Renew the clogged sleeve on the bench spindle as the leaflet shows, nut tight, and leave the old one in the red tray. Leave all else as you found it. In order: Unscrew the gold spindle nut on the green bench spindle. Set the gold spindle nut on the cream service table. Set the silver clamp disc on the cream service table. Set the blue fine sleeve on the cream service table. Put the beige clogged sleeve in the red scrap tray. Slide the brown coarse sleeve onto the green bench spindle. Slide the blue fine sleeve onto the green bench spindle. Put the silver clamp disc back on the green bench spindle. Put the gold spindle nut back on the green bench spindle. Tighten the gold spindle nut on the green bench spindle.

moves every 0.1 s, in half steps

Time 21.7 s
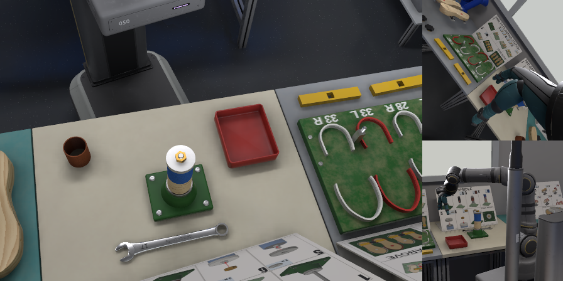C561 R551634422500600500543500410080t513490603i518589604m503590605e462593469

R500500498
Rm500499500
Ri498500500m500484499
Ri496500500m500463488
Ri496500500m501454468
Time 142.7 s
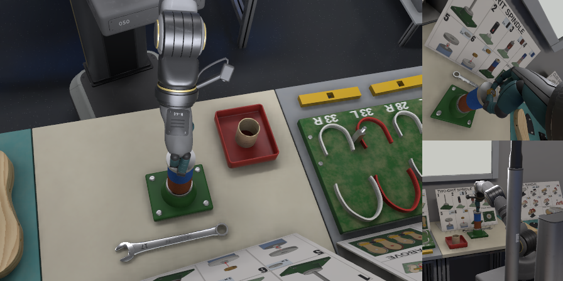C561 R502666329500600500495500400006t514526591i516551592m505538553e489615433

R498504500500532500500
R498504500500532500500
R498504500500532500500
R498504500500530500500
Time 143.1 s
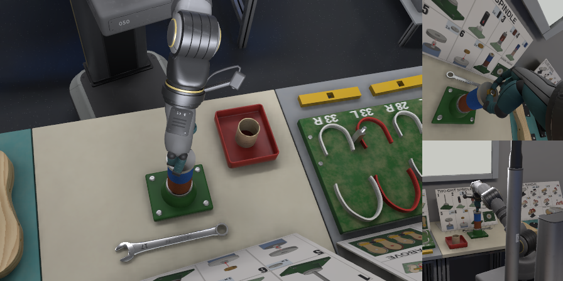C561 R502666329500600500476500403006t514526591i516551592m505538553e492618433

R498504500500530500500
R498504500500532500500
R498504500500532500500
R498504500500532500500
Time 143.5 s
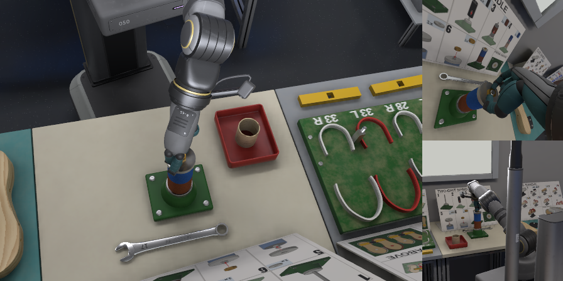C561 R502666329500600500458500409006t514526591i516551592m505538553e495622431

R498504500500532500500
R498504500500532500500
R498504500500532500500
R498504502500530500500t505523484
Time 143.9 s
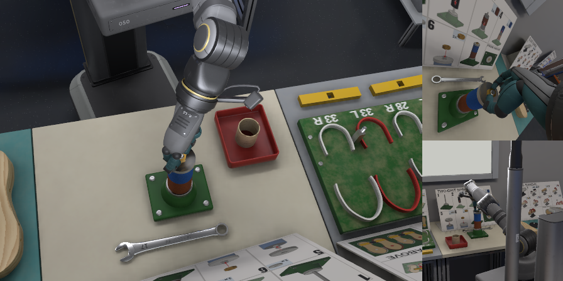C561 R502666329500600500442499419006t514526591i516551592m505538553e496627428

R498504502500528500500
R498504502500520500500
hold
hold
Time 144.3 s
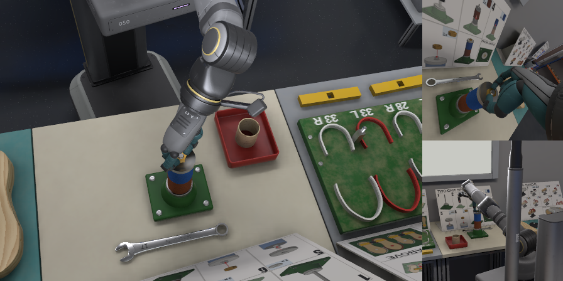C561 R502666329499600499433499426006t514526591i516551592m505538553e495631425

hold
R498498500
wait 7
Rt504522487i504480486
Rt502511495i501490495
Rt500499500i500499500
Ri500501500
Rt500498500i501502500
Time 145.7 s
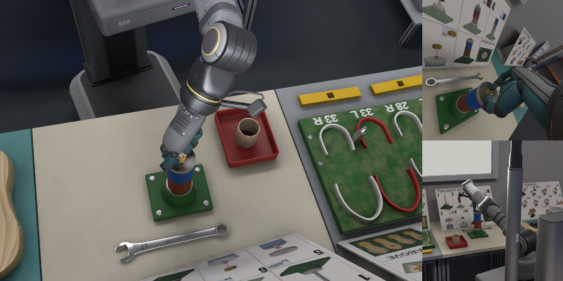C561 R502666329499600500433499426007t515525591i515552592m505538553e495631425

Rt500498500i500503500
Rt500496500i500504500
Rt500495500i499506500m500499504
Rt500497500i499504500m500499506
Rm500499506
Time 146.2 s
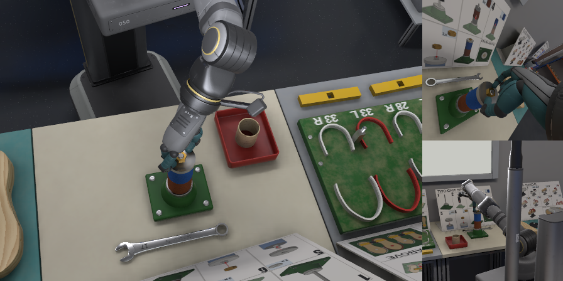C561 R502666329499600500433499426015t514520591i515558592m505536556e495631425

Rt500501500m500500505
R500500500500492500500
R500502500502480500500m500500502
R500502500502472500500
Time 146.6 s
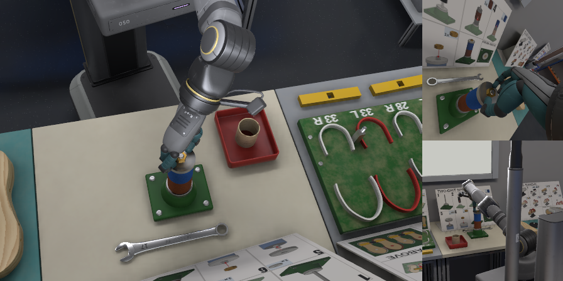C561 R502666329499600500437500423014t514520591i514558592m505536561e496629427

R500502500500468498500m500500501
R500500498500468498500
R500500500500466500500
R498500498500452500500
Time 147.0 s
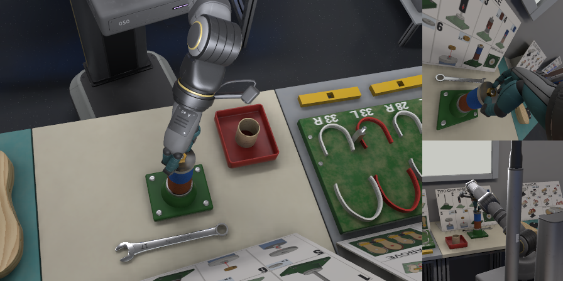C561 R502666329500600500453500412014t514521591i514558592m505536562e496623430

R500500498500430500500
R500502498502412500500
R500502498502404500500
R500502498500402500500
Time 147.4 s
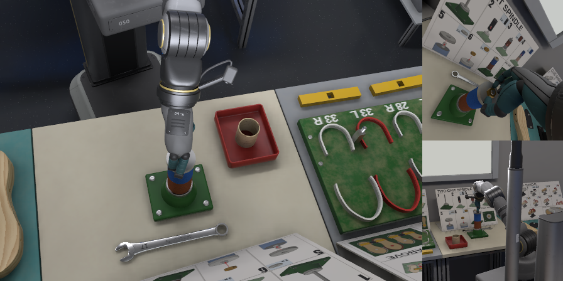C561 R502666329500600500499500400014t514521591i514558591m505536562e488615432

R500502498500402498500i499501500
R500500498500426498500
R498500498500458498500
Rt499499500i499500501
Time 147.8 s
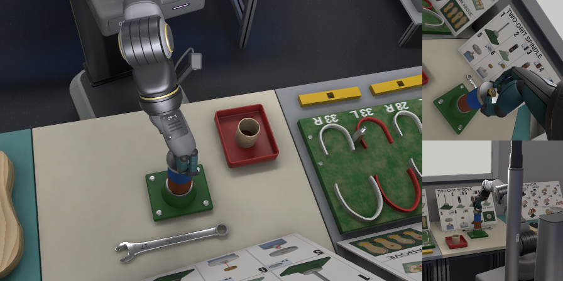C561 R502666329500600499545500410014t515521591i514559591m505536562e477614429

Ri500500501
hold
Rt500501500i500499500
Rt501505500i501495500
hold
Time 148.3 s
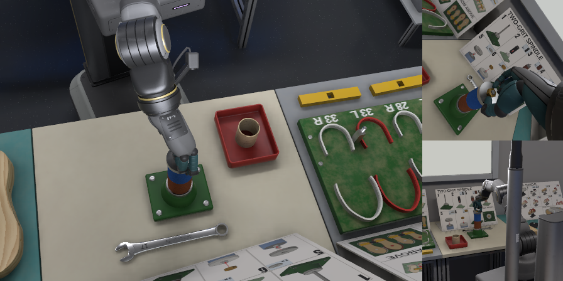C561 R502666329500600499546499411012t514522591i514557592m505536562e477614428

Ri501495500
Ri500495500
Rt499497500i500495500
Rt500504497i501495497m500500499
Rt501514493i503487492m500500498
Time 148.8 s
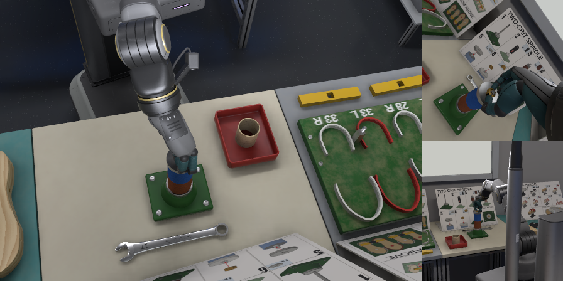C561 R502666329500600499546499411007t514524590i515551591m505536562e477614428

Rt503522487i505480485m500500497
Rt502522487m500500497
Rt504523486i503478484m500500497
Rt505523486m500500497
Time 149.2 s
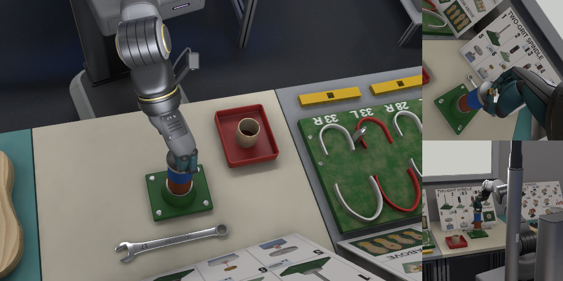C561 R502666329500600499546499411005t513526590i515552591m506536558e477614428

hold
Rt505523485m500500497
hold
hold
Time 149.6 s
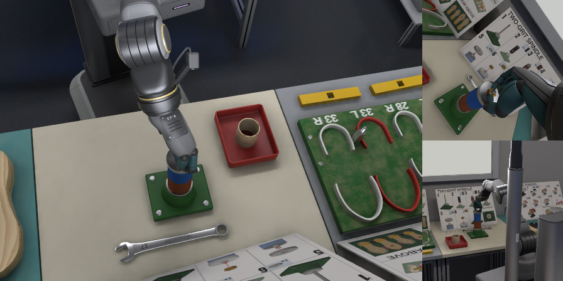C561 R502666329500600500546499411005t513526591i515551592m506536555e477614428

R500502498502504500500m500501498
R500504498502510500500
R500504498502518500500
R498504500500526500500
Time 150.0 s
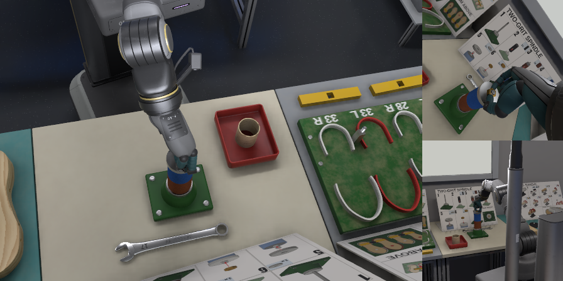C561 R502666329500600500541500409006t513526591i515551591m506537553e478614429

R498504500500528500500
R498504500500530500500
R498504500500530500500
R498504500500530500500
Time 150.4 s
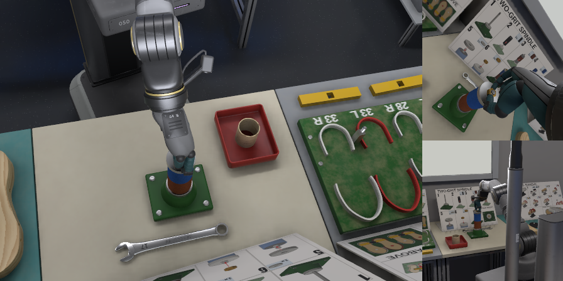C561 R502666329500600500525500403006t513526591i515551591m506537553e481613431

R498504500500530500500
R498504500500530500500
R498504500500530500500
R498504500500530500500
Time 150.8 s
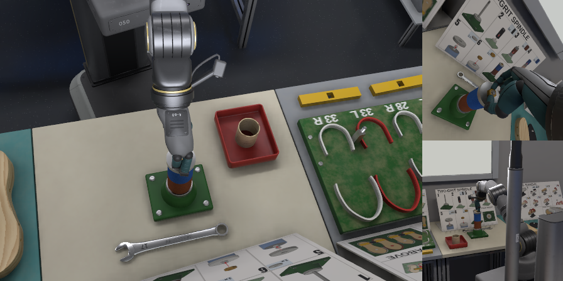C561 R502666329500600500507500400005t511526591i515551591m506537553e485614432

R496504501502530500500
R496504501502530500500
R496504501500530500500t508523484
R498504500500530500500
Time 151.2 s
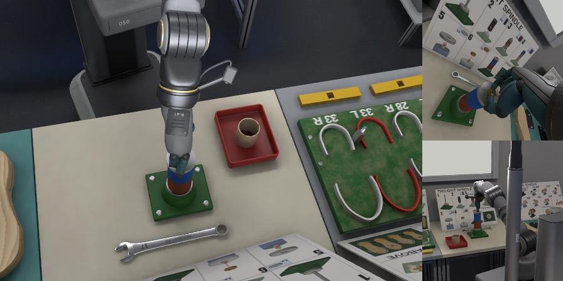C561 R502666329500600500489500401005t512526591i515551591m506537553e489616433

R498504500500530500500
R498504500500530500500
R500504500500530500500
R500504500500530500500
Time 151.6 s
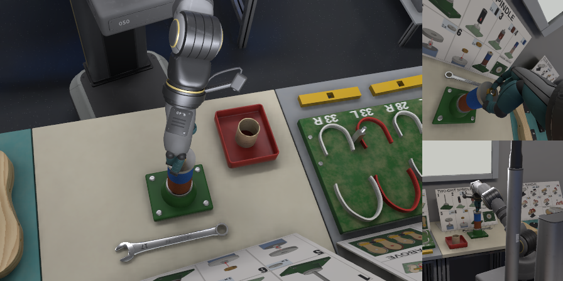C561 R502666329500600500472500404006t515526590i515551591m506537553e492618432

R500504500500530500500
R500504500500530500500
R500504500500530500500
R500504500502530500500
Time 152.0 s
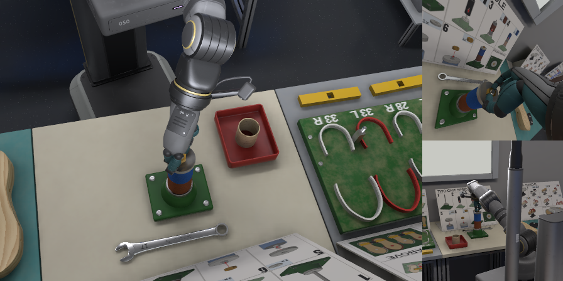C561 R502666329500600500457500410006t515526590i515551591m506537553e495622431

R500504500502530500500
R500504500500530500500
R500504500500530500500
R500504500500528500500
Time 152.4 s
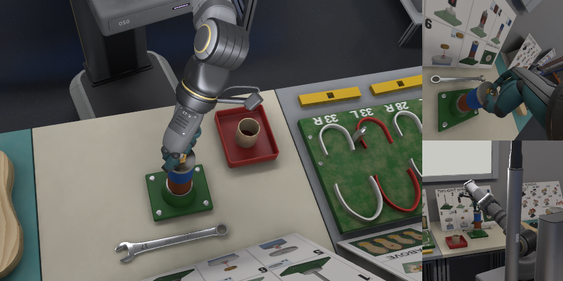C561 R502666329500600500440500420005t515526590i515551591m506537553e495627427

R500504500500520500500
hold
hold
hold
